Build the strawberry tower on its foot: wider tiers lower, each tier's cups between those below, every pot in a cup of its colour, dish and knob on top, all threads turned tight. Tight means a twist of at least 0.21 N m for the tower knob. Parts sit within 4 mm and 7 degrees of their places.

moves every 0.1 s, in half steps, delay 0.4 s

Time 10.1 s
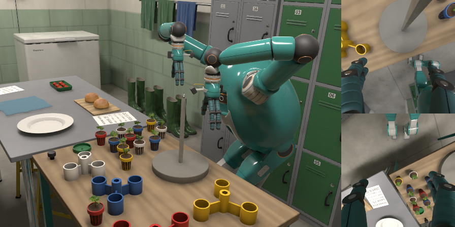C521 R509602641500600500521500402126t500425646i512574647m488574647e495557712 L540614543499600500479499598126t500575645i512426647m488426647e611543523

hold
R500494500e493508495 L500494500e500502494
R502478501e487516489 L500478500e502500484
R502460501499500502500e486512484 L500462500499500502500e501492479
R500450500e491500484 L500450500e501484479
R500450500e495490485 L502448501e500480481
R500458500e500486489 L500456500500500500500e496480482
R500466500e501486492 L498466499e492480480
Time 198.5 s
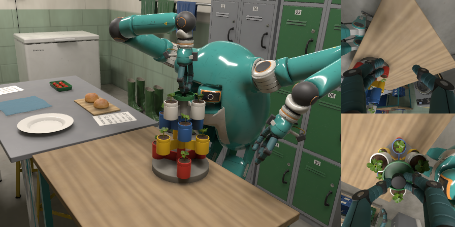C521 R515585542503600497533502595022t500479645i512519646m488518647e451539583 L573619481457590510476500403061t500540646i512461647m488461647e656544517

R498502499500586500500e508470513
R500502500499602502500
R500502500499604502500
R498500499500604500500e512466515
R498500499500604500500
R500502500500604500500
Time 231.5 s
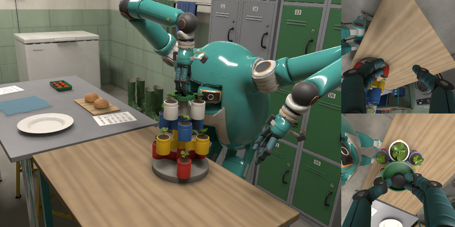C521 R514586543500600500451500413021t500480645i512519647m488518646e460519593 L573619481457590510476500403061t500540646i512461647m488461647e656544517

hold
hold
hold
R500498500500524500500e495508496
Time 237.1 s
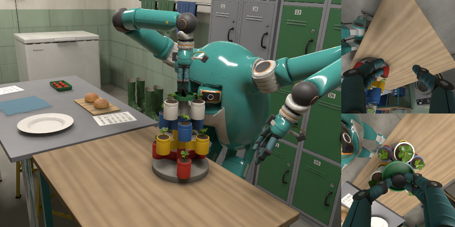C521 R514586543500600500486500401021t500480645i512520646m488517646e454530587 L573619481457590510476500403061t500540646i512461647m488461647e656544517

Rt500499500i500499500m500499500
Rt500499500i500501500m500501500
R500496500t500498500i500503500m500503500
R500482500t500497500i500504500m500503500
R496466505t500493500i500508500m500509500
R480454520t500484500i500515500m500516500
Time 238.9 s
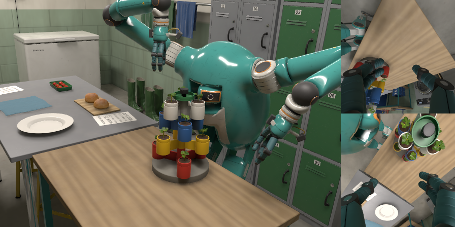C521 R489571571501600500483500401089t500446646i512552647m488553647e436530623 L573619481457590510476500403061t500540646i512461647m488461647e656544517

hold
hold
hold
hold
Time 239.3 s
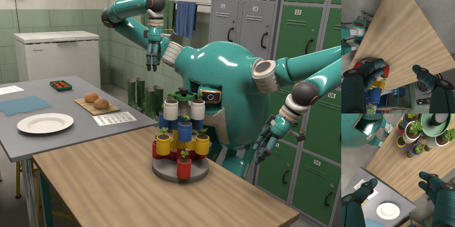C521 R486572575500600500483500401090t500446646i512553647m488553647e435531626 L573619481457590510476500403061t500540646i512461647m488461647e656544517

hold
hold
hold
hold
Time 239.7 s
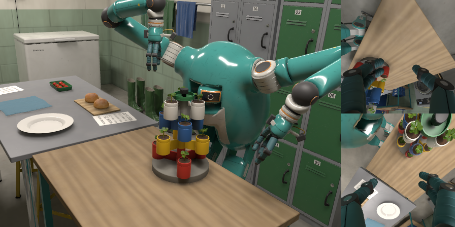C521 R486572575500600500483500401090t500446646i512553647m488553647e435531626 L573619481457590510476500403061t500540646i512461647m488461647e656544517

hold
hold
hold
hold
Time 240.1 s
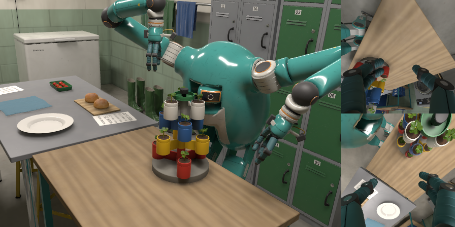C521 R486572575500600500483500401090t500446646i512553647m488553647e435531626 L573619481457590510476500403061t500540646i512461647m488461647e656544517

done
